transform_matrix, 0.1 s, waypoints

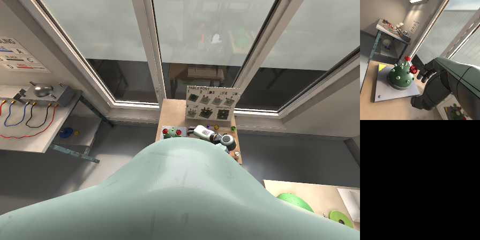R 416 -75 139, 15 30 -94, 59 73 33, 54, tips 19 19 149, 30 93 150, 8 92 150, -13 48 79. Base. Camera 96 4 943, 49 3 -87, 6 -100 0
matrix: -0.790 0.594 0.149 0.416 0.609 0.734 0.301 -0.075 0.069 0.329 -0.942 0.139; gripper: 0.054; thumb: 0.019 0.019 0.149; index: 0.030 0.093 0.150; middle: 0.008 0.092 0.150; ring: -0.013 0.048 0.079
base: 0.000 0.000 0.000

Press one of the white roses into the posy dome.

matrix: -0.733 0.666 0.139 0.387 0.680 0.719 0.144 -0.139 -0.005 0.200 -0.980 0.122; gripper: 0.055; thumb: 0.019 0.020 0.149; index: 0.031 0.093 0.150; middle: 0.009 0.092 0.150
base: 0.000 0.000 0.001
